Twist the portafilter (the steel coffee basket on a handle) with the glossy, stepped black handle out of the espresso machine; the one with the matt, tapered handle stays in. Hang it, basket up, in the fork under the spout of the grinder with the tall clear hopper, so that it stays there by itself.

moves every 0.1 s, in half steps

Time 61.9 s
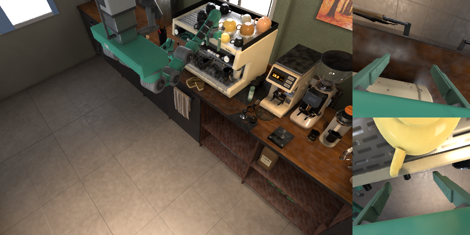C550 R556752634500600500565500424104e498717564 L466847710500600500435501576104e407785637

hold
B496502499
B485506496
B471512493
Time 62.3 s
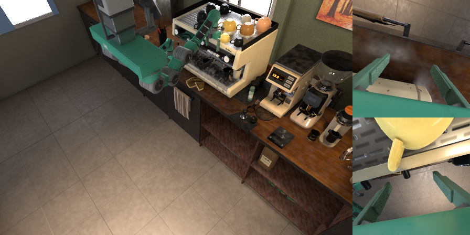C550 R555752633500600500564500424104e496717563 L465847709501600500436501577104e405785636

B458518489
B450522487
B446524486
B446524487
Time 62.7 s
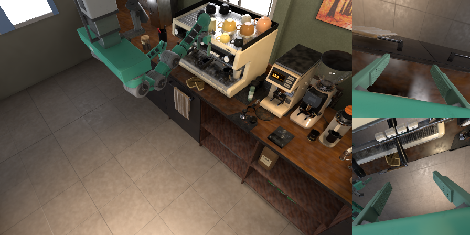C550 R536752621500600500562500421104e476717554 L450847701500600500438501579104e387785630

B453521488
B463516490
B476510494
B490504497
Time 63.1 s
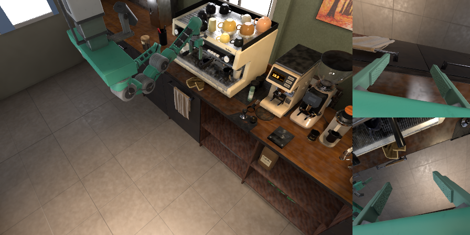C550 R521753613500600500559500420104e459717547 L436847695500600499441501580104e372785626

B497505492
B497510480
B493519466
B489527454
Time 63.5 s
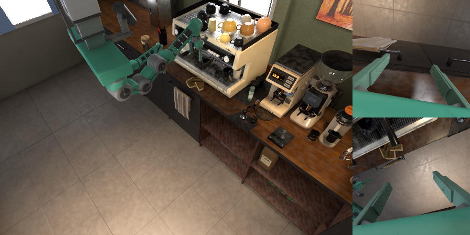C550 R521752605500600500554500416104e455717545 L442847693500600499446501584104e373785628

B487534443
B485539434
B484542427
B483544423
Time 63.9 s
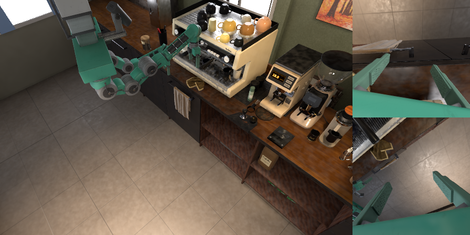C550 R516753585500600500536500407104e441717539 L456847687500600499464501593104e375785636

B483545422
B483545423
B484542427
B485539432
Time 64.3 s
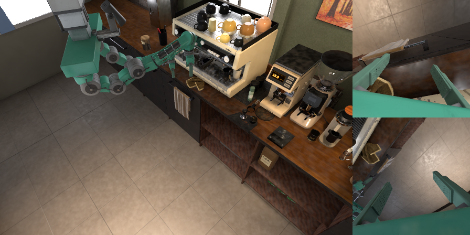C550 R507753566500600500517500402104e422717535 L468847677500600500483500599104e380785644

B487534441
B489527452
B492520464
B495513477
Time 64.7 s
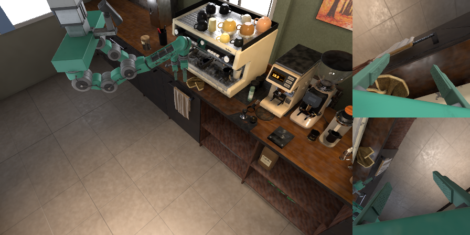C550 R499752553500600500503500400104e410717535 L477847669500600500497500600104e384785649

B497506489
B497503494
B495505489
B490511480
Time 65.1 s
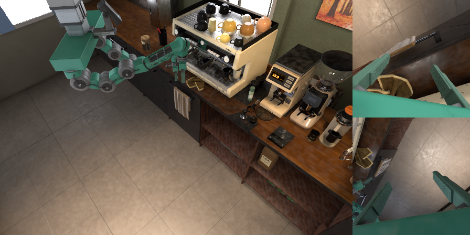C550 R496752550500600500499500400104e407717535 L478847666500600499501501600104e385785650

B485516470
B481521461
B478525454
B475529446
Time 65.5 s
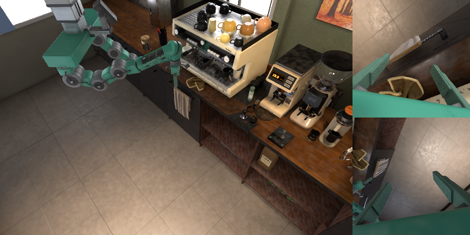C550 R483752540500600500487500401104e395717536 L479847658500600499513501599104e385785652

B472533439
B470536433
B467539428
B465541423
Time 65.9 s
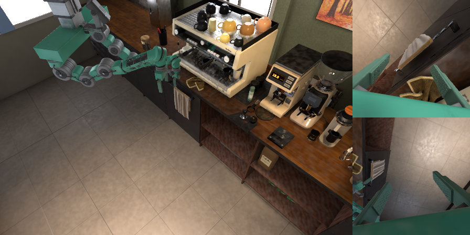C550 R463752529500600500470500405104e373717541 L479847645500600500530501595104e385785657

B464543420
B463545416
B462547415
B461547414
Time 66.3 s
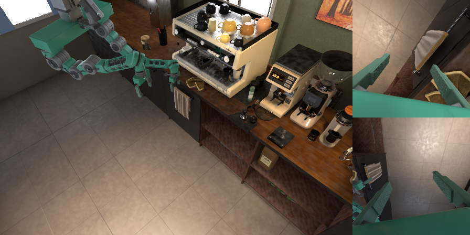C550 R428752519500600500446500416104e348717552 L475847626500600500554501584104e387785662

B461547415
B462546416
B463545417
B464543420
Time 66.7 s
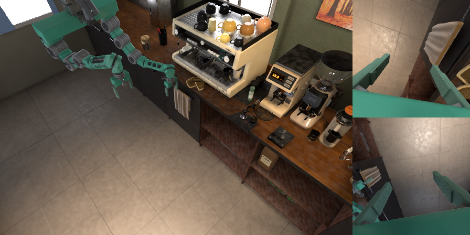C550 R399753518500600500429500430104e325717570 L468847613499600500571500570104e390785667

B466541425
B468538430
B471535435
B473532440
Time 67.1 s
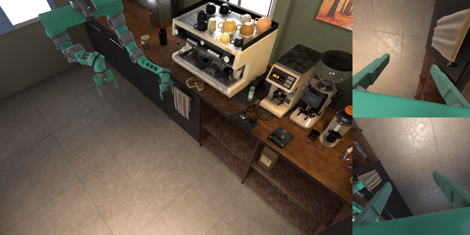C550 R368752523500600500415500448104e310717589 L457847600499600500585500552104e394785670

B476528448
B479523455
B483519464
B487514472
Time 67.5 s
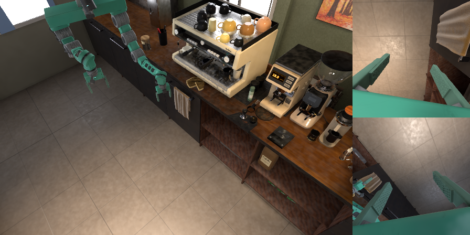C550 R353752529500600500409500459104e302717603 L451847594499600500591501541104e396785671

B491510481
B495505490
hold
hold
